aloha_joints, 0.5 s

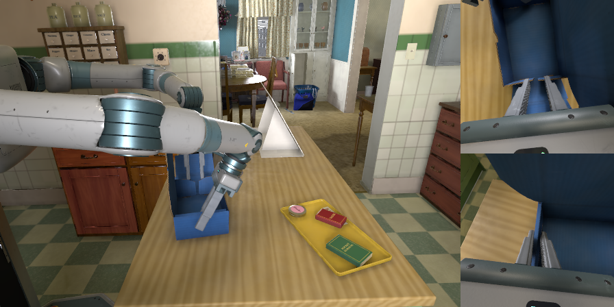R joints 87 17 -112 65 114 -97 48, 593 -167 45, -53 -15 -84, -1 98 -18, 16. L joints 82 30 -92 101 88 -73 -19, 592 58 80, -2 -25 -97, -100 -2 3, 35. Torso joints 750. Base. Camera 585 -827 523, 13 91 -39, 99 -16 -3
[1.437, 0.530, -1.602, 1.761, 1.543, -1.269, -0.335, 0.27, 1.526, 0.299, -1.953, 1.142, 1.991, -1.698, 0.834, 0.12, 0.750, 0.000, 0.000, 0.000]

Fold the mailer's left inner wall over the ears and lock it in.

[1.434, 0.528, -1.605, 1.755, 1.541, -1.269, -0.338, 0.27, 1.525, 0.291, -1.956, 1.132, 1.989, -1.703, 0.838, 0.08, 0.750, 0.000, 0.000, 0.000]
